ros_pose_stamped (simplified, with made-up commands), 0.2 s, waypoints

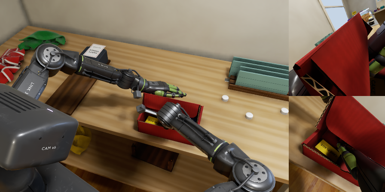R 499 -35 831, -17 1 -99, 96 25 -16, 30, tips 55 104 74, 26 144 97, 4 155 100, -17 144 99, -40 123 85. L 625 31 854, 11 -38 -92, -74 58 -33, 7, tips 54 -104 74, 24 -132 109, 4 -120 123, -14 -119 118, -34 -108 100. Base. Camera -11 -296 1618, 58 41 -71, 56 -83 -2
right_pose: {position: {x: 0.4990, y: -0.0348, z: 0.8310}, orientation: {x: -0.612, y: -0.786, z: 0.048, w: 0.070}}
right_gripper: {position: 0.0303}
right_thumb: {thumb_x: 0.0554, thumb_y: 0.1040, thumb_z: 0.0744}
right_index: {index_x: 0.0265, index_y: 0.1438, index_z: 0.0965}
right_middle: {middle_x: 0.0039, middle_y: 0.1549, middle_z: 0.1001}
right_ring: {ring_x: -0.0168, ring_y: 0.1438, ring_z: 0.0993}
right_little: {little_x: -0.0397, little_y: 0.1227, little_z: 0.0848}
left_pose: {position: {x: 0.6248, y: 0.0311, z: 0.8537}, orientation: {x: 0.410, y: -0.890, z: 0.200, w: 0.031}}
left_gripper: {position: 0.0067}
left_thumb: {thumb_x: 0.0535, thumb_y: -0.1044, thumb_z: 0.0742}
left_index: {index_x: 0.0237, index_y: -0.1320, index_z: 0.1090}
left_middle: {middle_x: 0.0039, middle_y: -0.1201, middle_z: 0.1229}
left_ring: {ring_x: -0.0138, ring_y: -0.1185, ring_z: 0.1175}
left_little: {little_x: -0.0339, little_y: -0.1081, little_z: 0.0997}
base: {forward: 0.0000, left: 0.0000, turn_left: 0.000}

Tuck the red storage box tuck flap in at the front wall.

right_pose: {position: {x: 0.4980, y: -0.0341, z: 0.8292}, orientation: {x: -0.609, y: -0.787, z: 0.054, w: 0.078}}
right_gripper: {position: 0.0258}
right_thumb: {thumb_x: 0.0556, thumb_y: 0.1034, thumb_z: 0.0743}
right_index: {index_x: 0.0264, index_y: 0.1438, index_z: 0.0964}
right_middle: {middle_x: 0.0189, middle_y: 0.1460, middle_z: 0.1091}
right_ring: {ring_x: -0.0174, ring_y: 0.1450, ring_z: 0.0973}
right_little: {little_x: -0.0398, little_y: 0.1227, little_z: 0.0847}
left_pose: {position: {x: 0.6244, y: 0.0306, z: 0.8523}, orientation: {x: 0.408, y: -0.890, z: 0.201, w: 0.029}}
left_gripper: {position: 0.0081}
left_thumb: {thumb_x: 0.0547, thumb_y: -0.1037, thumb_z: 0.0745}
left_index: {index_x: 0.0238, index_y: -0.1362, index_z: 0.1059}
left_middle: {middle_x: 0.0040, middle_y: -0.1200, middle_z: 0.1229}
left_ring: {ring_x: -0.0139, ring_y: -0.1183, ring_z: 0.1176}
left_little: {little_x: -0.0343, little_y: -0.1097, little_z: 0.0984}
base: {forward: 0.0001, left: -0.0001, turn_left: 0.000}
